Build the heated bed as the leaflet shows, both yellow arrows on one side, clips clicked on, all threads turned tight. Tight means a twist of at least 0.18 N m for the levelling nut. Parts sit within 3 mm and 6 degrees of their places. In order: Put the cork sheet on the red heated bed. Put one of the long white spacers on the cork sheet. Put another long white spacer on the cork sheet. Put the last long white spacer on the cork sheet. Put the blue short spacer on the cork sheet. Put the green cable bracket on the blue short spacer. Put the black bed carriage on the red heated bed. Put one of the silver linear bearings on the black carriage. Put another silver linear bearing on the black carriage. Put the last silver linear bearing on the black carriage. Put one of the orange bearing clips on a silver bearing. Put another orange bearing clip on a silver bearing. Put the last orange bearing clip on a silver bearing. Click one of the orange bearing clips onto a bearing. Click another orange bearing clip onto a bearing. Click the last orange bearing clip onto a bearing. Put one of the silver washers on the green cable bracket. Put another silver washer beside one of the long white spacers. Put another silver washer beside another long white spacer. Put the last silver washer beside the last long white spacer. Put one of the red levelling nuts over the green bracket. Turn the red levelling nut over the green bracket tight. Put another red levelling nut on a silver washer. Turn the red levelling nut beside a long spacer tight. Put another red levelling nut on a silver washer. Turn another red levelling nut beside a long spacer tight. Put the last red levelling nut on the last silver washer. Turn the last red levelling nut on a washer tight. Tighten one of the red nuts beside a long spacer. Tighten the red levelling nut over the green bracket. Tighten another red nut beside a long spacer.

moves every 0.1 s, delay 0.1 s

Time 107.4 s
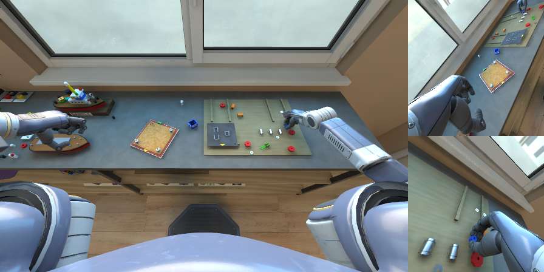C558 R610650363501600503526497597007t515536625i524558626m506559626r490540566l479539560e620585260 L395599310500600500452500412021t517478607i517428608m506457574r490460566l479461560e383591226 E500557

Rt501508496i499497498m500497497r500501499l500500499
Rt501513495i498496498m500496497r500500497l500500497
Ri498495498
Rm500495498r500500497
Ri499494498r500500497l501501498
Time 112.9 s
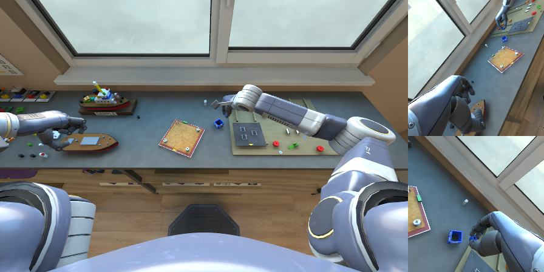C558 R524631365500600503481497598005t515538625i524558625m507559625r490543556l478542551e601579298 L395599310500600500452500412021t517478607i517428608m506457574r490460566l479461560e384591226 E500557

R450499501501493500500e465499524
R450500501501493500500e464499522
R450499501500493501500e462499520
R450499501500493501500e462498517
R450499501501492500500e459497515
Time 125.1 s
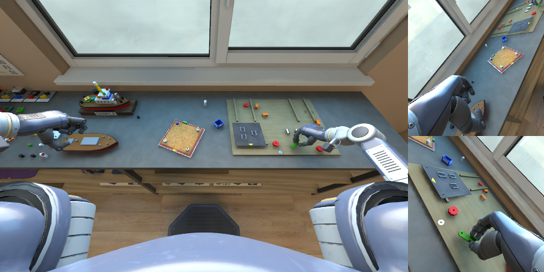C558 R613645336500600502455498590008t515534624i524557625m505557625r491541558l479540553e623582237 L395599310500600500452500412021t517478607i517428608m506457574r490460566l479461560e383591226 E500557

R499466499
R499473499
R500485499r500501499l500501499
hold
hold
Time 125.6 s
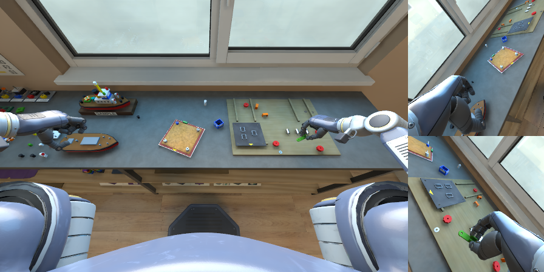C558 R613632336500600502456498590008t515534624i524557625m505557625r490542557l478542551e625573236 L395599310500600500452500412021t517478607i517428608m506457574r490460566l479461560e383591226 E500557

hold
R500499499
B500501500
B500508500
B500521500
B500536500
B500548501
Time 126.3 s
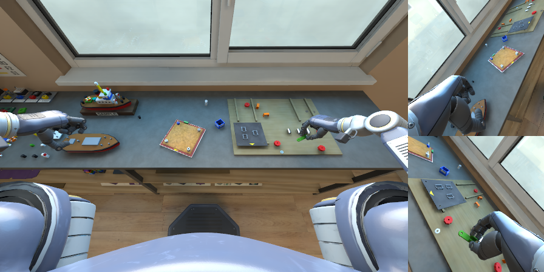C558 R612632336499600502456498590008t515534624i524557625m505557625r490542556l478542551e620573236 L394598310500600500452500412021t517478607i517428608m506457574r490460566l479461560e378591226 E500557

B500556501
B500558500
B500556500
B500549500
B500539500
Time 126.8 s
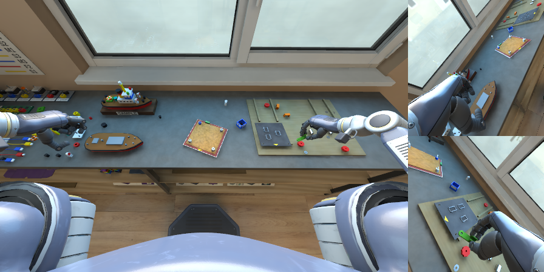C558 R613631336500600502456498590008t515534624i524557625m505557625r490542556l478542551e626573236 L395599310501600500452500412021t517478607i517428608m506457574r490460566l479461560e384591226 E500557

B500525500
B500511501
hold
Rt502526489i497486494r500501499
hold
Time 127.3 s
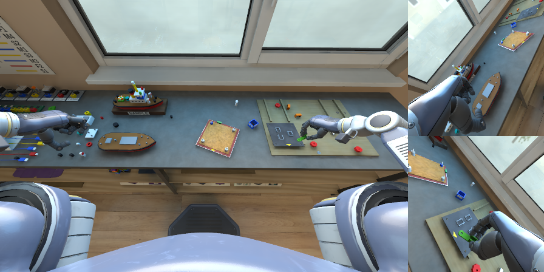C558 R614631336500600502456498590008t515534624i524557625m505557625r490542556l478542551e626573236 L395599310501600500452500412021t517478607i517428608m506457574r490460566l479461560e384591226 E500557

hold
hold
hold
hold
hold
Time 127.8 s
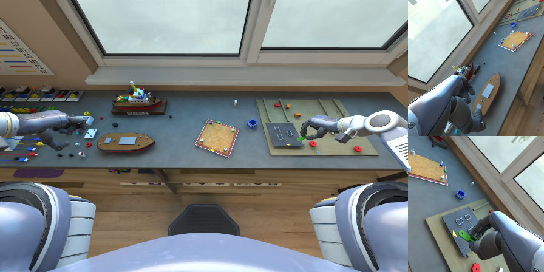C558 R613631336500600502456498590008t514534624i522557625m505557625r490543556l478542551e625573236 L395599310501600500452500412021t517478607i517428608m506457574r490460566l479461560e383591226 E500557

R489500504500496500500
R476499509500492500500
R463499514500491500500e502499521
R455499517500491500500e502496526
R451499519500491500500e500498531
